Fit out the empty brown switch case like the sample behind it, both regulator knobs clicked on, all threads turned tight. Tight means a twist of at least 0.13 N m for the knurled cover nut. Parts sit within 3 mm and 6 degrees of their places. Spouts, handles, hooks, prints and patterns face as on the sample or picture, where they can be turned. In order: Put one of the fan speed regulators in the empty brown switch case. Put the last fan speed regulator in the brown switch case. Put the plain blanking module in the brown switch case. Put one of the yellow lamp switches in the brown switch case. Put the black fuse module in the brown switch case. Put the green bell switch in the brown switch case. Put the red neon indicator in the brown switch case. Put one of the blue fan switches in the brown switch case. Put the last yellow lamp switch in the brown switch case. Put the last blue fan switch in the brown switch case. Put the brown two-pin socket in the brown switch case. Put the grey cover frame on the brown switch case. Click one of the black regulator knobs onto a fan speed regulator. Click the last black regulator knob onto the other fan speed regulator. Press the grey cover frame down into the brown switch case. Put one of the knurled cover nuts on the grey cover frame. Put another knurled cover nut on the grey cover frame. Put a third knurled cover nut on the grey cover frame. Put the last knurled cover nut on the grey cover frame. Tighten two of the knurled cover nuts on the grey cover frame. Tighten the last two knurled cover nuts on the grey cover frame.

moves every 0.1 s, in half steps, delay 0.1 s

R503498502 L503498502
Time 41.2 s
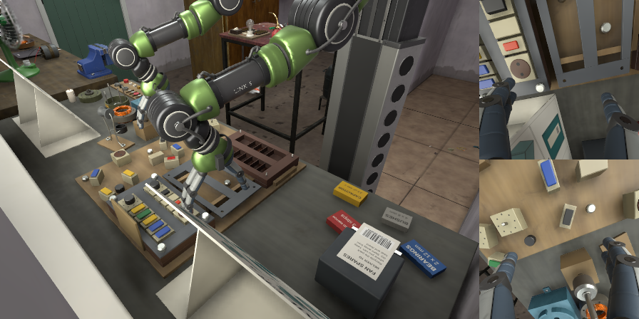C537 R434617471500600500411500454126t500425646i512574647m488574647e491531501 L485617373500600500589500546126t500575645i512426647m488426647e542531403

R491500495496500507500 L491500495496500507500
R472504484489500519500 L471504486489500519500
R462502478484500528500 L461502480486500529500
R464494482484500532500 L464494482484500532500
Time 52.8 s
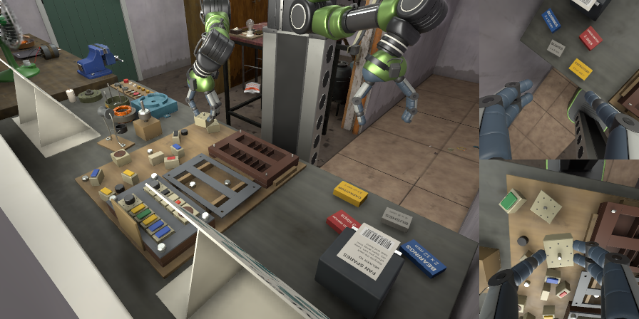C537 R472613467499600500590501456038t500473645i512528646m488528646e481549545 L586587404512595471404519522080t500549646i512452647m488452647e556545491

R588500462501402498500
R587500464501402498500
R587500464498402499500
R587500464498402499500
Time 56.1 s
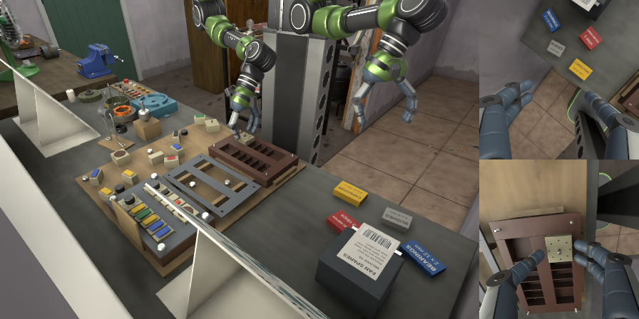C537 R503621453500600501572500570046t500468645i512532647m488532647e475550539 L586587404512595471404519522080t500549646i512452647m488452647e556545491

R429466582500534500500t500498500
R417482594500538500500
R412494600500540500500t500499500
R412500600499542502500
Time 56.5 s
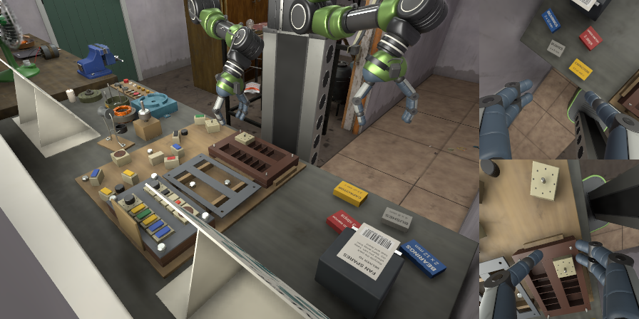C537 R491616467500600501584499554050t500466645i512533647m488533647e470547551 L586587404512595471404519522080t500549646i512452647m488452647e556545491

R415510594499540502500
R425520584499536502500
R448532560500524500500
R472538533502514501500
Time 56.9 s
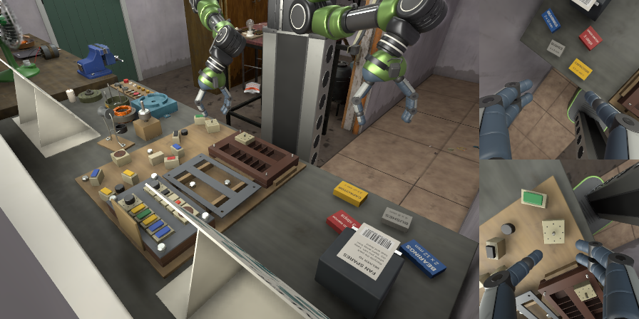C537 R477618483500600500594500534050t500466645i512533647m488533647e470540567 L586587404512595471404519522080t500549646i512452647m488452647e556545491

R489530512
hold
R500504500499500502500
hold
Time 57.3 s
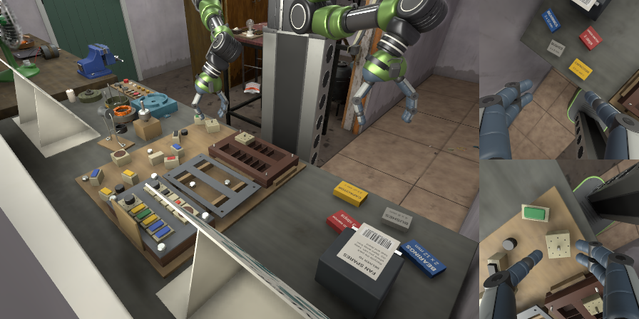C537 R475622485500600500595500530050t500466645i512533647m488533647e472539570 L586587404512595471404519522080t500549646i512452647m488452647e556545491

hold
hold
R500514500
R500528500
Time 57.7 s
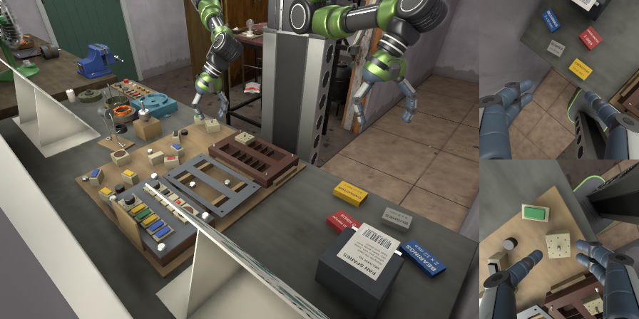C537 R475622485500600500595500530050t500466645i512533647m488533647e471539570 L586587404512595471404519522080t500549646i512452647m488452647e556545491

R501536498
R501532498t500504500i500496500m500496500
R500524500t500505500i500495500m500495500
R501514503t500505500i500495500m500495500
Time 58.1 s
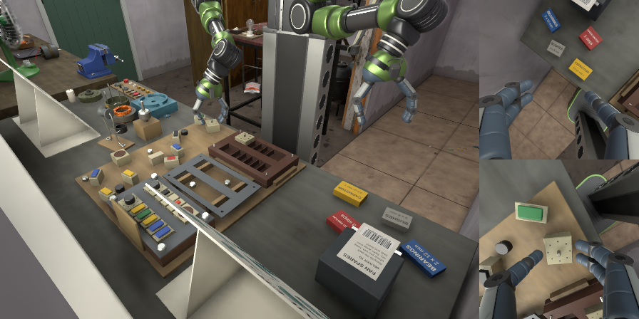C537 R475628485500600500595500530048t500467645i512532647m488532647e472540568 L586587404512595471404519522080t500549646i512452647m488452647e556545491

R502506501t500505500i500495500m500495500
Rt500501500i500499500m500499500
Rt500505499i500496499m500496499
Rt500509497i500493498m500493498
Rt500511497i500492498m500492498
hold
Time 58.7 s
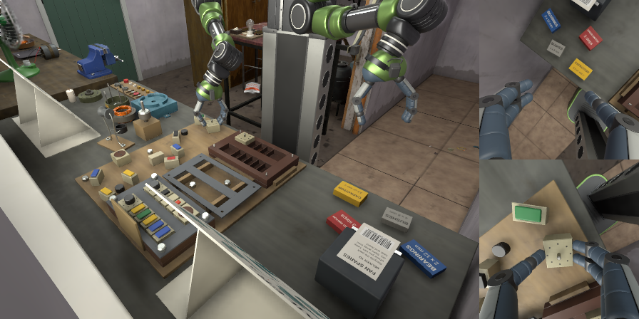C537 R475629485500600500595500530040t500471645i512528646m488528646e472540568 L586587404512595471404519522080t500549646i512452647m488452647e556545491

R500490500t500511497i500491498m500492498
R500474500
R503446495
R506418485500496500500
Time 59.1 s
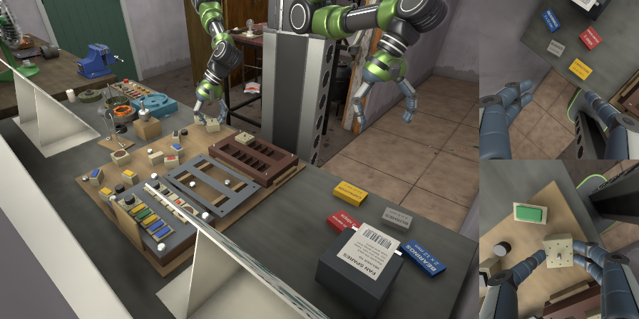C537 R475628485500600500595500530038t500472645i512527646m488528646e472540568 L586587404512595471404519522080t500549646i512452647m488452647e556545491

R514414462500488500500
R526436430500478500500
R537464402500470500500
R543484387500466500500
